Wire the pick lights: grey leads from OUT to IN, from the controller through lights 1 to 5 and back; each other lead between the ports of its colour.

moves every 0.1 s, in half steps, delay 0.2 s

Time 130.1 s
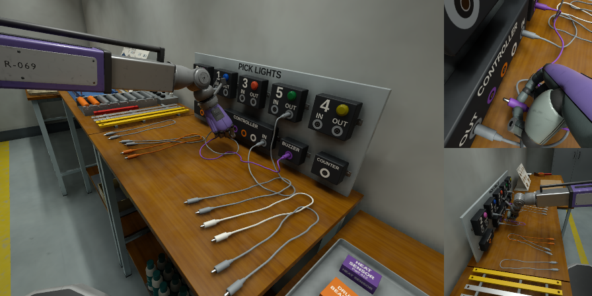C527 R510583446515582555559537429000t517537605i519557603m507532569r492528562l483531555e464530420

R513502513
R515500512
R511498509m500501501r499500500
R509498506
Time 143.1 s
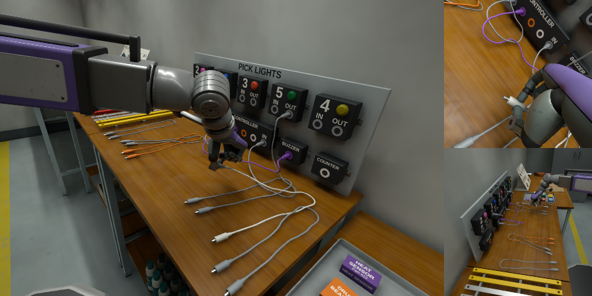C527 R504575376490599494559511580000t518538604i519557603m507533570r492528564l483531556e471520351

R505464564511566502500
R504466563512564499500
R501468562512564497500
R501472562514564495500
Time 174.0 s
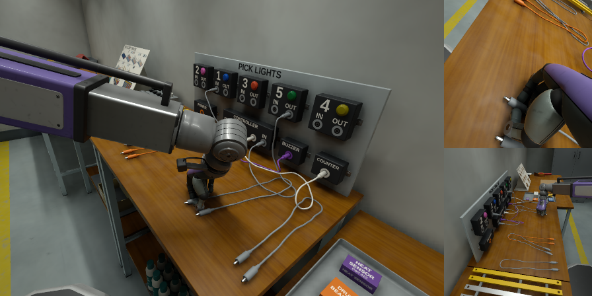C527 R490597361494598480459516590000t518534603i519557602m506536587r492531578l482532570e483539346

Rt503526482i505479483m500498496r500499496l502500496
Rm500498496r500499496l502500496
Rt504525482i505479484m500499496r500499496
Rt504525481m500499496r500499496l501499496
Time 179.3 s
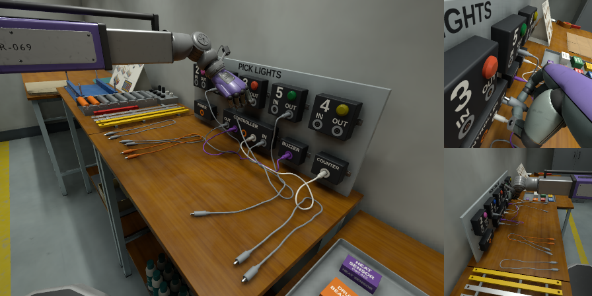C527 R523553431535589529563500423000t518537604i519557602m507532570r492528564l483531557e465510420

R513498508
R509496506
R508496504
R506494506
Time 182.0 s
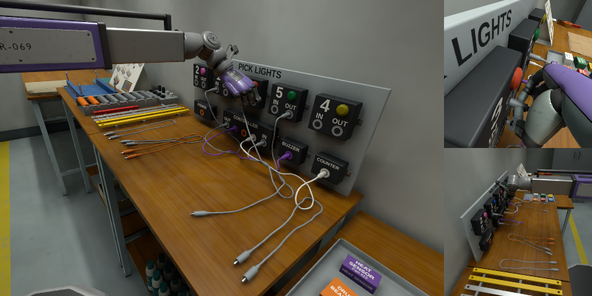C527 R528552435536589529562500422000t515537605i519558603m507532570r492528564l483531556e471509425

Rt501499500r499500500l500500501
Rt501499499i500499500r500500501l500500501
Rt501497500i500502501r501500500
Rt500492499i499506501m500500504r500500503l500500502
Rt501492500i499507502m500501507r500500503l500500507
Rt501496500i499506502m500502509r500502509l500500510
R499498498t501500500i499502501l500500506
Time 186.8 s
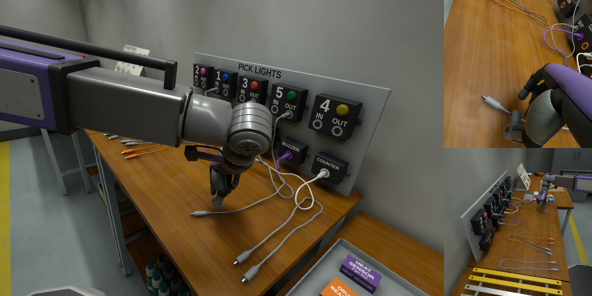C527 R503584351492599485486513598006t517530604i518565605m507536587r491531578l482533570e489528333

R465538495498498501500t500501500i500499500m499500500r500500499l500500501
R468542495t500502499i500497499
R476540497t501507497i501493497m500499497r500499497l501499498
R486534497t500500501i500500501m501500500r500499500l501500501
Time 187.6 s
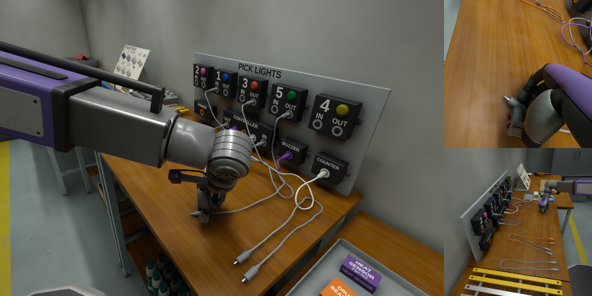C527 R495596350491598485485514598001t518533604i519561603m506536587r491531579l482532570e483538332

Ri499503503
Rt500503500i500499502
Rt500505500i500498502
Ri500497502
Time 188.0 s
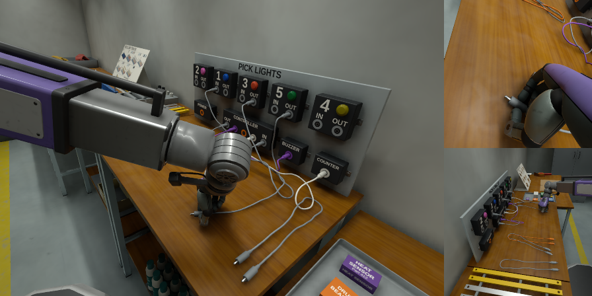C527 R495597350491598485485514598000t518533604i519560602m506536587r491532578l482532571e483539332

Rt500504498i500498500m500500499
Rt502515491i502489493m500499497r500499496l501500497
Rt503523483i504481486m501498496l501499496
Rt504525482i505479484m501498496r500499496l502499496
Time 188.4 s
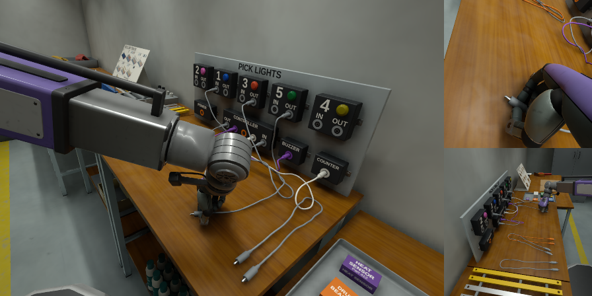C527 R495597350491598485485514598000t518536604i520558602m506536586r492532578l482532570e483539332

Rt504526482i504479484m500498496r500499496l502499496
Rm500498496r500499496l502499496
R500502500m500499496r500499496l501499496
Rm500499496r500499496l501499496
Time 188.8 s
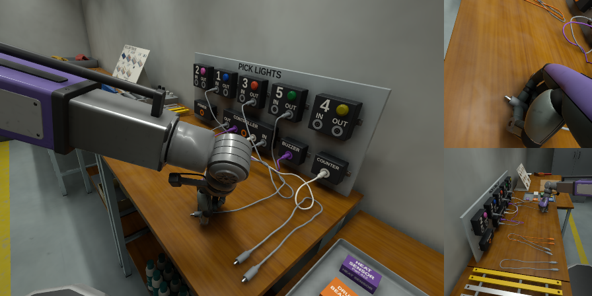C527 R495597350492598485485514598000t517537603i519557601m507533581r492530573l484531564e483539332

Rm500499496r500499496
Ri505479483m500499496r500499496l500500497
Rm500499496r500499496
hold
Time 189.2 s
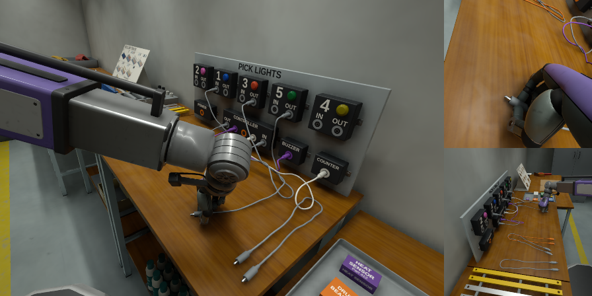C527 R495597350492598485485514598000t517537603i519557602m507532576r492529569l484530560e483539332

R500500500m500500497r500500496l500501499
R500484500
R500466500500502500500
R498450501502516499500t505525479m500501498r500500497l501501499
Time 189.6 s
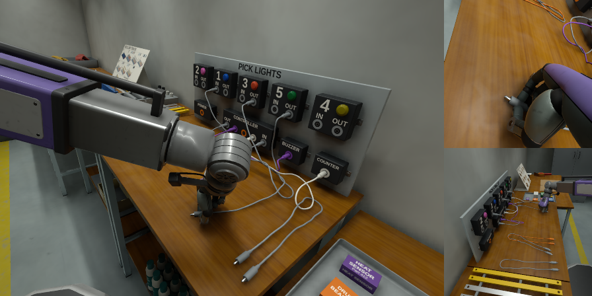C527 R495596350492598485485514598000t517537604i520557602m507532573r492529566l483530558e483538332

R498446501503534498500
R502444503504550495500
R508448504504558492500
R518448509506564494500
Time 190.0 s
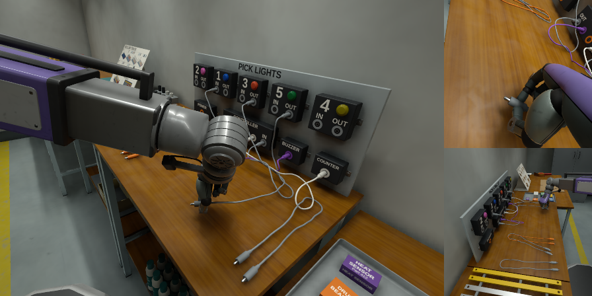C527 R496587350490599488503513599000t517537605i520557601m507533571r492529564l483531556e478530330

R527450511505566497500
R539450515506566501500
R543454517507566503500t505526477i505480484m500500499
R549456520509566503500
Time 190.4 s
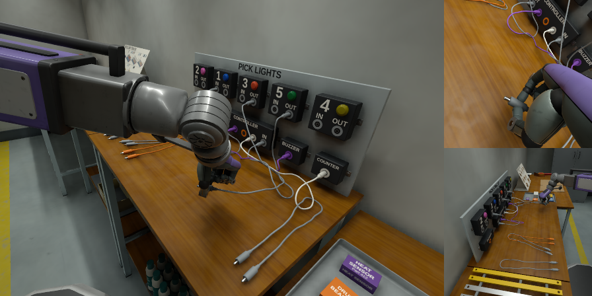C527 R500577353489599495545509589000t517537605i520557601m507533571r492529564l483531556e472522330

R552460520509566503500
R553462522511564505500
R553466522512564504500
R556468522513566501500
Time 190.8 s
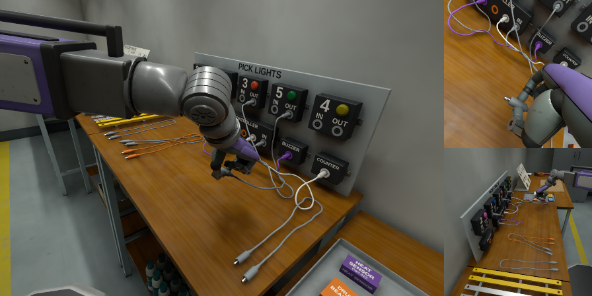C527 R510569357486599507578507562000t517537605i519557602m507533570r492529564l483531556e473517334

R557466524513566501500
R556466522513566501500
R556468525513566498500
R557470524512566497500
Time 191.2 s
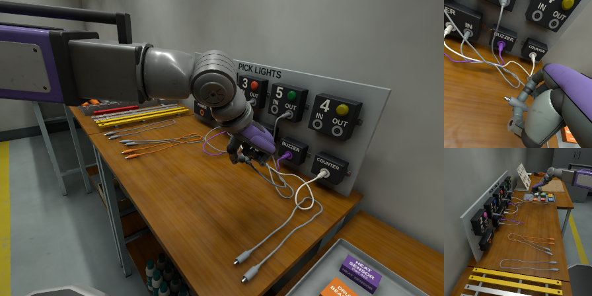C527 R521562362490597521597505524000t517537605i519557602m507533570r492529564l483531556e475513340

R558470529511564495500
R559472530513566494500
R561474534512566492500
R563476537512564492500
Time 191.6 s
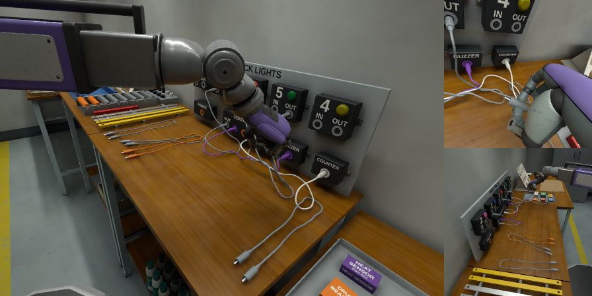C527 R533557367503595531598503481000t517537605i519557602m507533570r492529564l483531556e479510351

R564478541510562491500
R562480542512560489500
R561484543509556489500i505480485
R556490540508548490500
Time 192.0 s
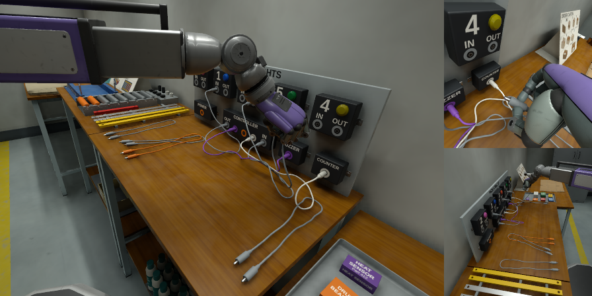C527 R546553375522592533582501443000t517537605i519557602m507533570r492529564l483531556e486508366

R549496537504538492500
R537500530504522495500
R530502526501510497500
R519502514
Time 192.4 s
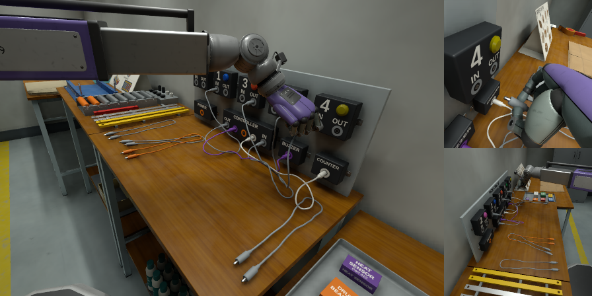C527 R556552382534589529565500424000t517537605i519557602m507533570r492529564l483531556e495509379

hold
hold
hold
hold
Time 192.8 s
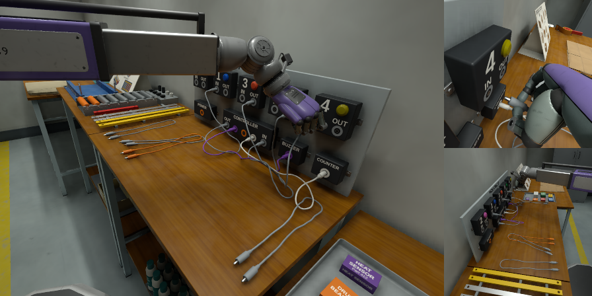C527 R559552384535589528564500423000t517537605i519557602m507533570r492529564l483531556e497509381

R510506508502502499500
R520512515502504499500
R525510519
R520504515
R512498511t506526476i505480485
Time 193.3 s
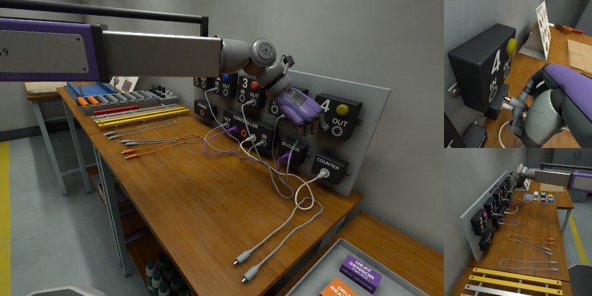C527 R562554387536589528562500422000t517537605i519557602m507533570r492529564l483531556e500511384

R507498507
R506496506
R505494504
R503490505
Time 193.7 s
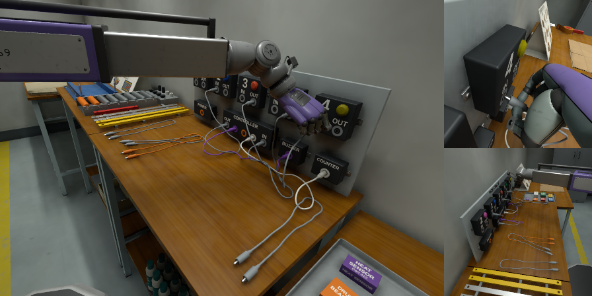C527 R564554388536589528562500422000t518537605i519557602m507533570r492529564l483531556e503511386

R504488507
R504488509
R506490513
R508494516
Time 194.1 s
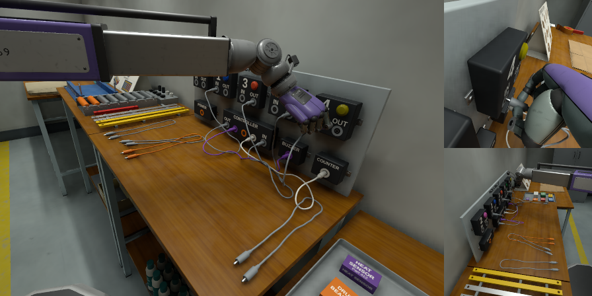C527 R565553389536589528562500422000t516538604i519557602m507533570r492529564l483531556e503510386

R512496518
R513498520
R512500518t505525479i505479482
hold
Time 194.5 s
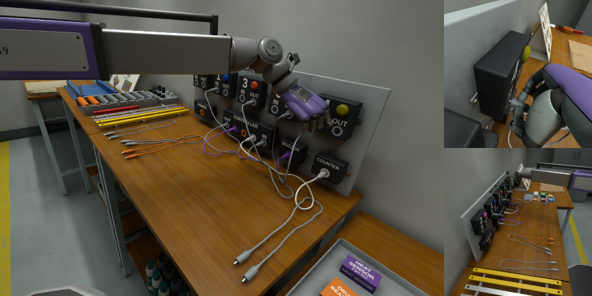C527 R566552390536589528562500422000t517538604i519558602m507533570r492529564l483531556e504509388

R507502514
hold
hold
R502500506
R497498499
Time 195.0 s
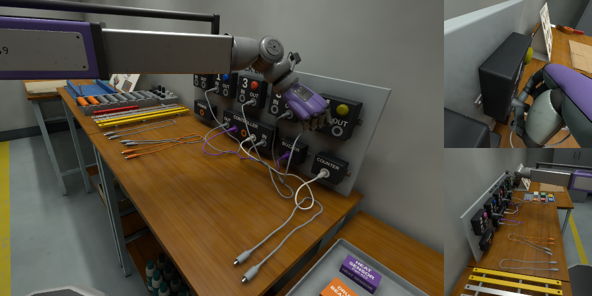C527 R566552391536589528562500422000t515539604i519558602m507533570r492529564l483531556e505509388

R495498496
R495498496
hold
hold
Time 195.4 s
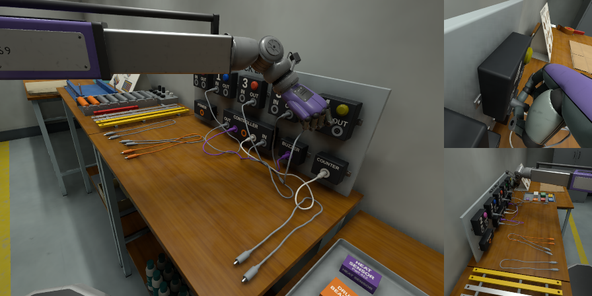C527 R566552390536589529563500422000t516538604i519558602m507533570r492529564l483531556e504509387

R498498501
R499498506t504520485i504483487
Rt501507496i501494497r500500499
Rt500499500i500501500r500500501
R499500503r499500500
Rt500499500r500500499
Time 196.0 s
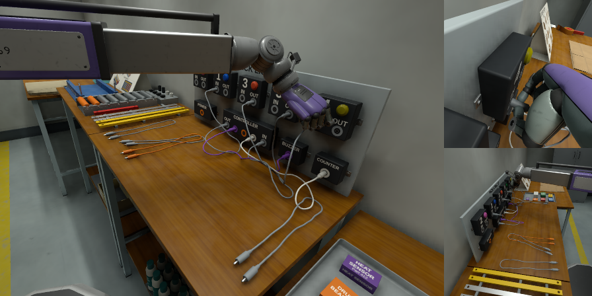C527 R566551391536589528562500422000t516538604i519559603m507533570r492529564l483531556e504509388

Rt500499500i500499500r500500499
Rt501496500i500502501
Rt500492501i499506501m500500505r500500503l500499504
Rt502492501i499507502m500501510r500499505l499500505
Rt501496500i498506502m500501511r499502509l499500509
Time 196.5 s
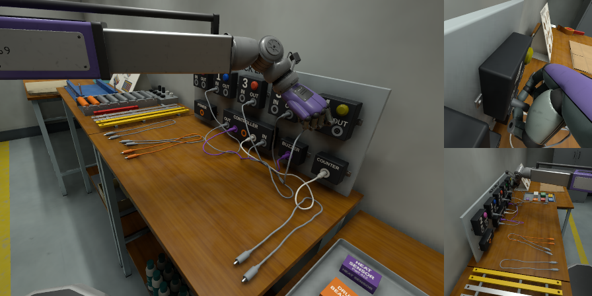C527 R566552391536589529563500422000t516533605i519563604m507533571r492529565l483531557e504509388

Rt501500499i499501501m499502510r499502507l499500505
Ri500499500m499503508r499501504l500501508
R495496496i500498500m500503505r499502505l500501506
R487488487m500501503r500501503l500501502
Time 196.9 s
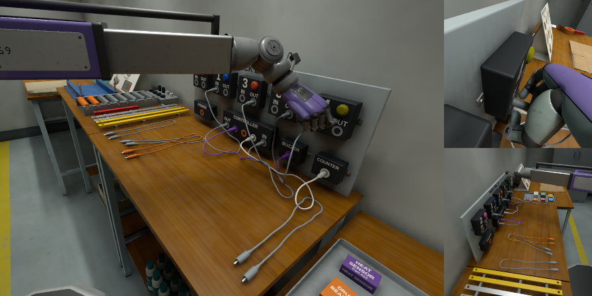C527 R566552391536589528563500422006t517530604i518567605m506534583r492530574l482531565e504509388

R475482478501498502500i500499500m500501502r500501502l500501502
R466480467499486503500r500500501l500501502
R462486461496470505500l500501503
R460496455494454509500
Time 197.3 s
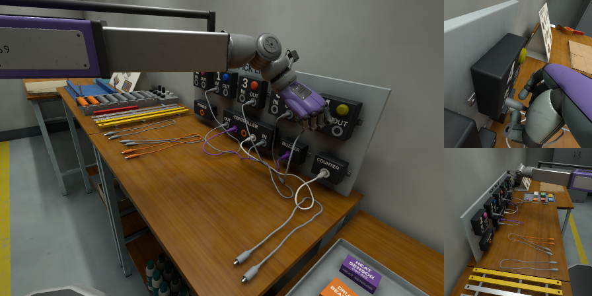C527 R562550388534589530565500424006t517530604i518566605m506536586r491531577l482532569e501507384

R460506452491444511500
R461516449488438511500
R464524450487436509500
R468530452487436509500
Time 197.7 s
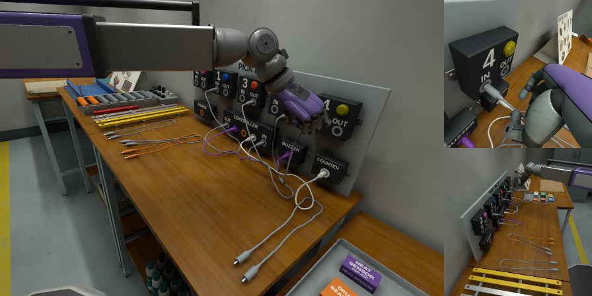C527 R554551379517593533587501450006t517530604i518566605m506536587r491531579l482533570e495506368

R471532454487436506500
R475534456486436505500
R477534455488436503500
R479536459487436502500
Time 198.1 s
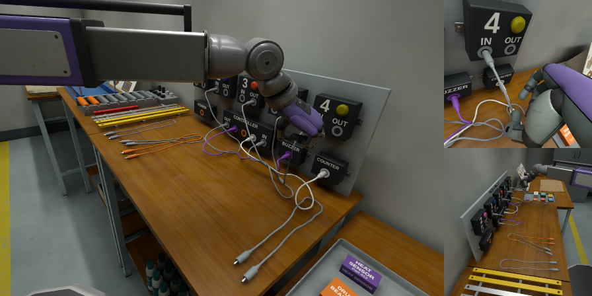C527 R548557370500596528599503490006t517530604i518566605m506536587r491531579l482533570e495509352

R480536460487436502500
R481536462487434499500
R481536462487434499500
R481536462489434498500
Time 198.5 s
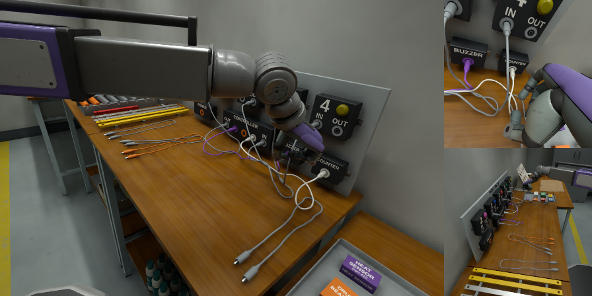C527 R544564362490598518595504532006t517530604i518566605m506536587r491531579l482533570e499514340

R483534463489434498500
R483530463491436497500
R481530465491436497500
R481530462492434496500
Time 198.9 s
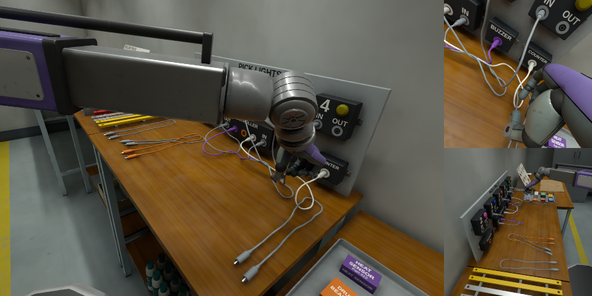C527 R541571355487599505573506569006t517530604i518566605m506536587r491531579l482533570e505519331

R481528462493434497500
R481524462493434497500
R481522462494434499500
R481520462494434499500
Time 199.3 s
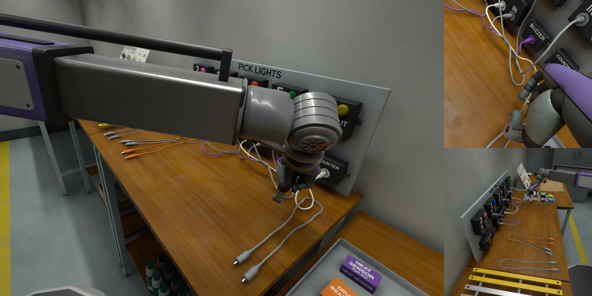C527 R537577347489599495537509592006t517530604i518566605m506536587r491531579l482533570e511523324

R480518460496436501500
R478514457495434503500
R480510456494436506500
R479504454492436510500
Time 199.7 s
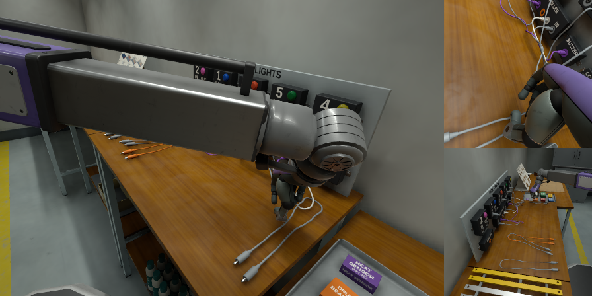C527 R534581339494599488494511599006t517530604i518566605m506536587r491531579l482533570e517526320

R480498453491436511500
R480494453489440512500
R480496456488446511500
R479500459488454508500
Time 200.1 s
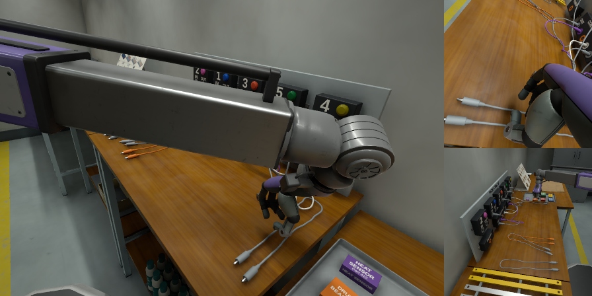C527 R530581330494598481454514587006t517530604i518566605m506536587r491531579l482533570e524526319

R481506462491464504500
R484512465494478502500
R485514471496490501500
R490510482
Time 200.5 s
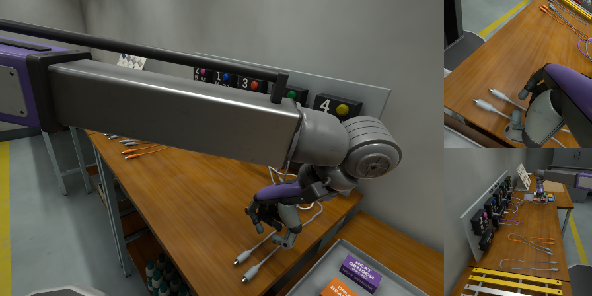C527 R527583322497597475433517572006t517530604i518566605m506536587r491531579l482533570e525528319

hold
R497498499
hold
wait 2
R490512492t500501500i500498500
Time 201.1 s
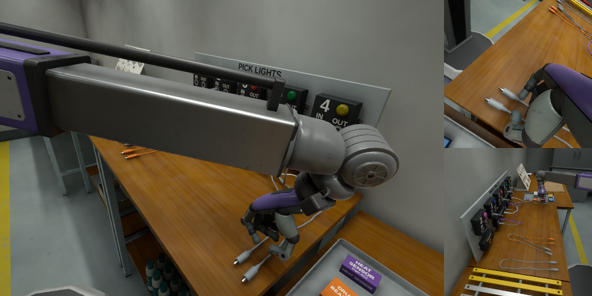C527 R526584319497596473432517571006t517530604i518566605m506536587r491531579l482533570e524529318

R480526482500502500500t500502499i500498499r500500499
R476538475500504500500t501507497i501493496m500499497r500499497l501499498
R477542477500504500500t500502500i500498499m500501500r500500499l500500501
R484540484t501503499i501495498m500500499r500500498l501500500
R491534494t500497502i500502502m500501502r500501501l500500502
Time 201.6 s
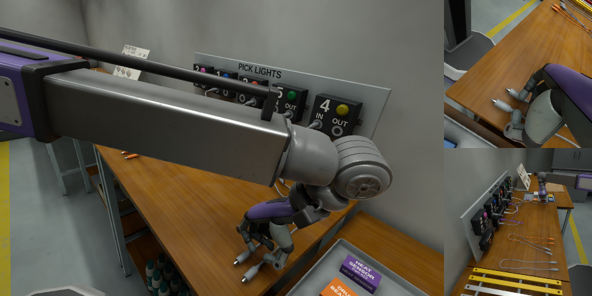C527 R523589316496596474433517572000t518534603i519562603m506536585r491531578l482532569e521534315

R496530498t500498501m500500501l500500501
R498524501
R498518501
Rt500503500i500498501
